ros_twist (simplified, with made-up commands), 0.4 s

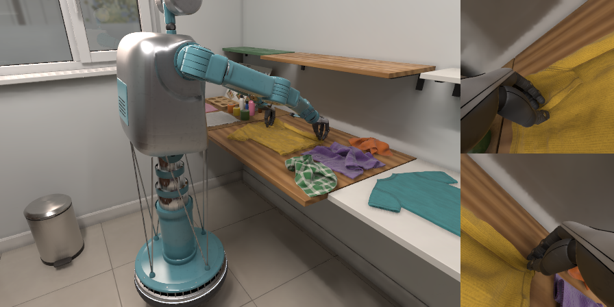R 717 -176 807, 21 0 -98, 98 0 21, 0, tips 15 39 125, 22 49 125, 4 50 125. L 631 134 800, 0 0 -100, -94 -35 0, 13, tips 15 -32 125, 21 -61 126, 4 -60 126. Base. Camera -313 -1118 1328, 44 80 -41, 87 -49 -2

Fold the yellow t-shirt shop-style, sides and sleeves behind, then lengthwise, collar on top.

right_twist: {linear: {x: 0.000, y: 0.000, z: 0.000}, angular: {x: 0.00, y: 0.00, z: 0.00}}
right_gripper: {position: 0.000}
right_thumb: {thumb_x: 0.000, thumb_y: 0.000, thumb_z: 0.000}
right_index: {index_x: 0.000, index_y: 0.000, index_z: 0.000}
right_middle: {middle_x: 0.000, middle_y: 0.000, middle_z: 0.000}
left_twist: {linear: {x: 0.001, y: 0.000, z: 0.000}, angular: {x: 0.00, y: 0.00, z: 0.00}}
left_gripper: {position: 0.000}
left_thumb: {thumb_x: 0.000, thumb_y: -0.017, thumb_z: 0.000}
left_index: {index_x: 0.000, index_y: 0.017, index_z: 0.000}
left_middle: {middle_x: 0.000, middle_y: 0.017, middle_z: 0.001}
cmd_vel: {linear: {x: 0.000, y: 0.000}, angular: {z: 0.000}}
